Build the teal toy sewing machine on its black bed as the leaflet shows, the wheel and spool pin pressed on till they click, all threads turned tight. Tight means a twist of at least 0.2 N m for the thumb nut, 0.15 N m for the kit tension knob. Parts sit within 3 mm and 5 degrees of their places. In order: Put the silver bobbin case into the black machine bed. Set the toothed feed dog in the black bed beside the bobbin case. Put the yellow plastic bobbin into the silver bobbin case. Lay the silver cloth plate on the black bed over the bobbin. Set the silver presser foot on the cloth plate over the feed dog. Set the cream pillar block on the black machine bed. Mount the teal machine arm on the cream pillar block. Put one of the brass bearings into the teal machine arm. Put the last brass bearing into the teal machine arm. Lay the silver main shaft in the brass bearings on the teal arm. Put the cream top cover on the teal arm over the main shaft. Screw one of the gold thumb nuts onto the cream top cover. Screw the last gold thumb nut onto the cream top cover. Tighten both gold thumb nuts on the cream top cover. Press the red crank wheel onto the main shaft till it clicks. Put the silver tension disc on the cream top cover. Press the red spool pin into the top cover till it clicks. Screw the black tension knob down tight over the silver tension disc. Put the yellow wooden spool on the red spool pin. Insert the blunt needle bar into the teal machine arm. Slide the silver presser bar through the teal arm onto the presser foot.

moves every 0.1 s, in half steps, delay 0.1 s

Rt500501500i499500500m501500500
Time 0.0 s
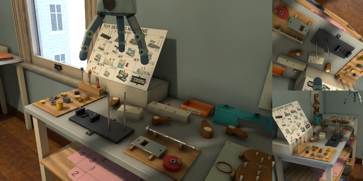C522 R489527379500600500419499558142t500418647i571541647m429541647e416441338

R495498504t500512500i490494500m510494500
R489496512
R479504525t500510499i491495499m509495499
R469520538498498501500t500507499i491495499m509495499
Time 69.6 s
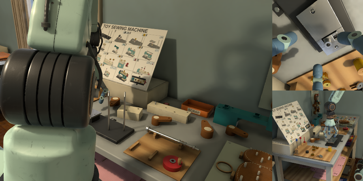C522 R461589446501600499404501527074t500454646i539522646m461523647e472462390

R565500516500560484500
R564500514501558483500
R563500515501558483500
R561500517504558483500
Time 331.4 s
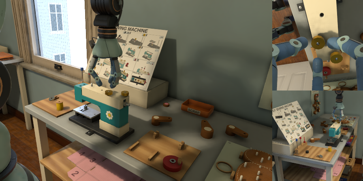C522 R479561417499600501597501523035t500474647i522513646m478513646e446443359

R502514499
hold
hold
hold
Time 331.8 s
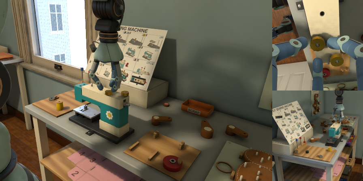C522 R480563417500600500597500524035t500474647i522513646m478513646e446444360

R500508500
R498516501
R498518501
R500516500
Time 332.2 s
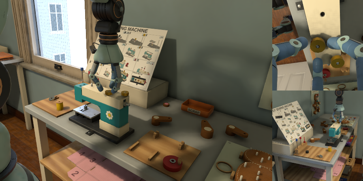C522 R479566417500600500597500524035t500474647i522513646m478513646e447444362

R499510498
hold
R500500500
hold
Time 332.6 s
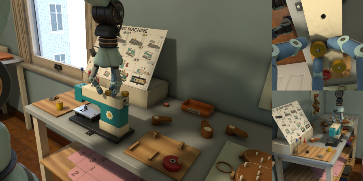C522 R479567417500600500597500524035t500474647i522513646m478513646e447445362

Rt500505500i497498501m503498501
hold
Rt500505500i496498500m504498500
Rt500505500i495497500m505497500
Rt500504498i494496497m506496497
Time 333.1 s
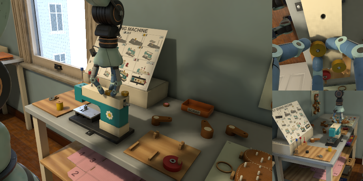C522 R479567417500600500597500524027t500480647i519511647m481511647e447445362

Rt500517491i478487487m522487487
Rt500523487i472484480m529483480
Rt500520489i474485482m526485482
R500500500t500520489m526486483
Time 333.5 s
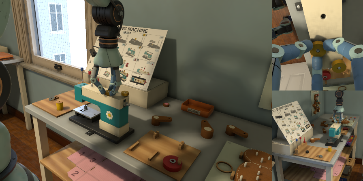C522 R479568417500600500597500524019t500483645i515509645m484508645e448445362

R501500502m526487483
R503500503t500519490i475485483
R504500502500506500500m525488484
R504500502500512500500t500522488i472484480m528486481
R504500502500520500500t500525485i469483476m531485477
R504500502500526500500t500527483i467481473m533483474
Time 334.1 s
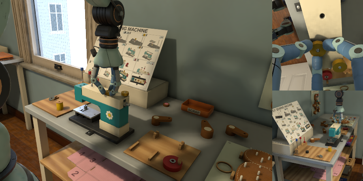C522 R480568417499600500598501518019t500483645i516508645m484508645e448445363

R504500502500528500500i467482474m532484475
R504500502500530500500m532484476
R504500502500530500500t500526484
R504500502500528500500
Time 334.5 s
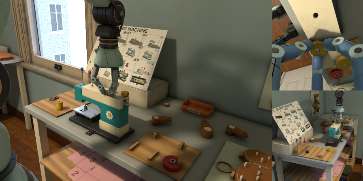C522 R480568417499600500600501497019t500483645i516508645m485508645e448445363

R504500502500518500500
hold
hold
Rt500520489i474486483m524487484
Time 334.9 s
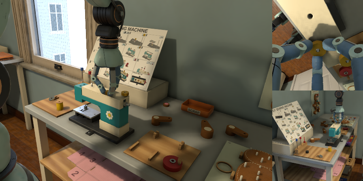C522 R480568417499600500599501487019t500482645i516508645m485508645e448445363

R501498502t500507497i490495496m509495496
Rt500499500i501500500m499500500
R498498501t500497500i502501500m498501500
R498498501t500496500i504503500m496502500
R498496501
R500492500t500498500
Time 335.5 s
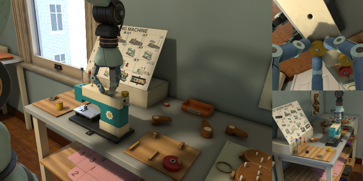C522 R479567417499600500599501487027t500478646i520510646m481510646e448445362

R500490500t500498500m498502500
R500488500t500498500i501502500m498502500
R500486500i501502500
R500486500t500498501
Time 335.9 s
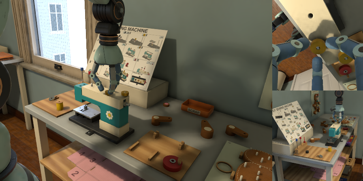C522 R479565417499600500599501487032t500476646i521512646m479512646e447444361

R500490500m499501501
R500494500
hold
hold
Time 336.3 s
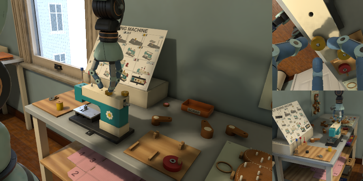C522 R479563417499600500599501487035t500474647i522513646m478513647e446444360

hold
R513488500500504500500
R530478498500508500500
R554484496499510498500
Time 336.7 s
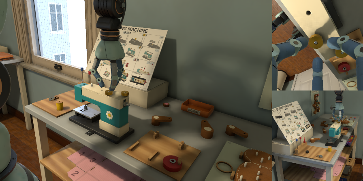C522 R482560417499600500599501484035t500474647i522513646m478513647e446444359

R571498498500512497500
R554516499500510500500
R528526500500506500500
R510518499
